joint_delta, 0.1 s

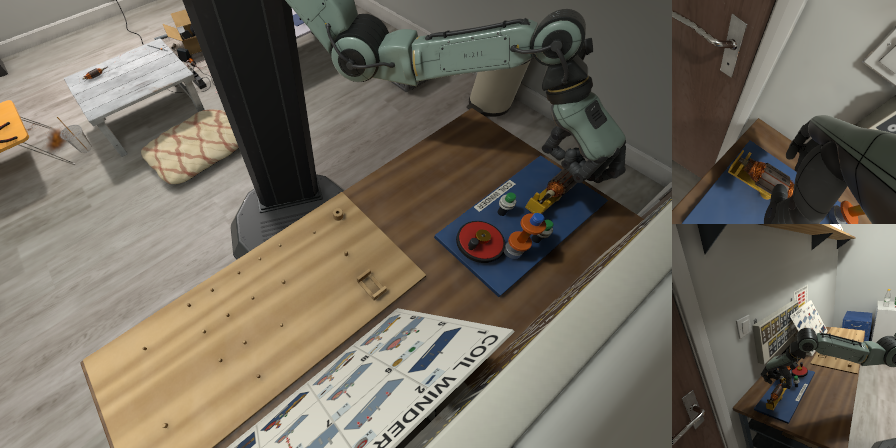R joints -54 37 73 -15 -76 30, 536 573 103, -2 6 -100, 91 41 1, 27, tips 22 24 129, 22 88 130, 8 52 89, -13 48 79. Torso joints 697. Base. Camera 902 35 673, -54 9 -84, 23 97 -5

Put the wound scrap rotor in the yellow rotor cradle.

R492488593491412477501t500499500i500500500m500500500r500500500 B500500500
